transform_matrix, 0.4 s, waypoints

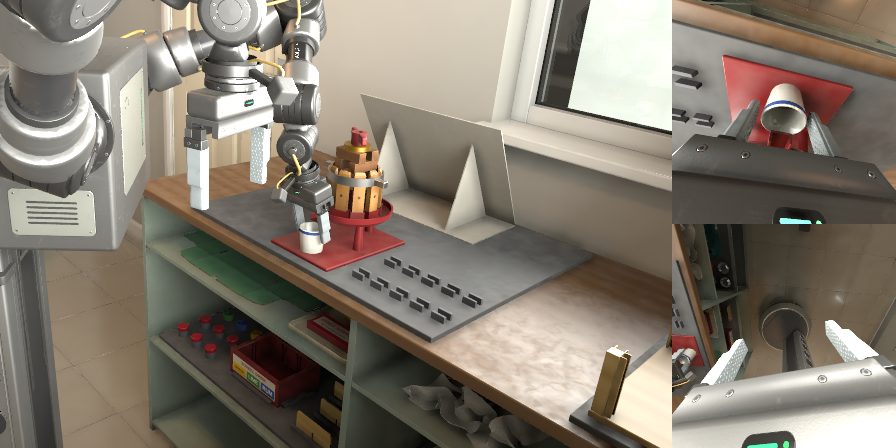R 301 -320 328, 0 0 -100, -57 -82 0, 110. L 461 167 62, 21 15 -97, -60 80 -1, 66. Base. Camera 319 -1095 598, 14 92 -38, 99 -12 8
right matrix: 0.822 -0.570 0.001 0.301 -0.570 -0.822 0.003 -0.320 -0.001 -0.003 -1.000 0.328; gripper: 0.110
left matrix: -0.770 -0.602 0.211 0.461 -0.582 0.799 0.152 0.167 -0.260 -0.006 -0.966 0.062; gripper: 0.066
base: 0.000 0.000 0.000

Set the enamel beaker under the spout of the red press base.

left matrix: -0.770 -0.601 0.212 0.418 -0.582 0.799 0.151 0.172 -0.261 -0.007 -0.965 0.170
